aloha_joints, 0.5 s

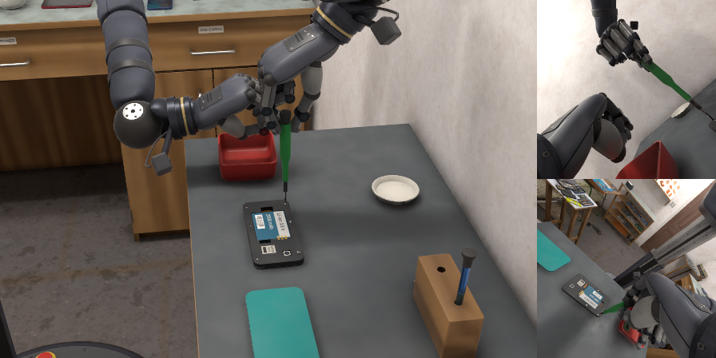R joints 72 3 -98 52 104 -103 -148, 475 -36 1022, -4 5 -100, -95 -32 2, 1, tips 16 37 124, 16 62 125, 7 45 63, -10 43 56, -22 42 51. L joints 16 18 -82 80 -79 -88 106, 465 77 961, 83 26 -49, -51 2 -86, 0, tips 21 -44 81, 17 -48 124, 6 -44 74, -10 -40 66, -23 -38 60. Torso joints 920. Base. Camera 509 -868 1489, -6 83 -56, 100 7 -1
[0.275, 0.307, -1.425, 1.394, -1.376, -1.534, 1.848, 0.00, 0.021, -0.044, 0.081, 0.017, -0.048, 0.124, 0.006, -0.044, 0.074, -0.010, -0.040, 0.066, -0.023, -0.038, 0.060, 1.253, 0.044, -1.716, 0.914, 1.817, -1.791, -2.584, 0.01, 0.016, 0.037, 0.124, 0.016, 0.062, 0.125, 0.007, 0.045, 0.063, -0.010, 0.043, 0.056, -0.022, 0.042, 0.051, 0.920, 0.000, 0.000, 0.000]

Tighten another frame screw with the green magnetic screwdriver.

[0.275, 0.307, -1.425, 1.394, -1.376, -1.534, 1.848, 0.00, 0.021, -0.044, 0.081, 0.017, -0.048, 0.125, 0.006, -0.044, 0.075, -0.010, -0.040, 0.066, -0.023, -0.038, 0.060, 1.252, 0.044, -1.715, 0.910, 1.815, -1.791, -2.587, 0.00, 0.017, 0.055, 0.117, 0.019, 0.044, 0.118, 0.007, 0.045, 0.063, -0.010, 0.042, 0.056, -0.021, 0.041, 0.051, 0.920, 0.000, 0.000, 0.000]
